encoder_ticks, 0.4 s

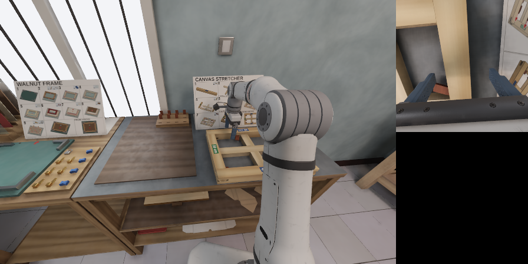R joints -10 24 83 0 73 -96, 613 101 35, -1 0 -100, 96 28 -1, 98. Torso joints 255. Base. Camera 9 166 461, 79 15 -60, 18 -98 0
1930,2326,2994,2047,2879,957,98,255,0,0,2048

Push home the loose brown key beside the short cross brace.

1932,2327,3007,2046,2864,954,98,255,0,0,2048
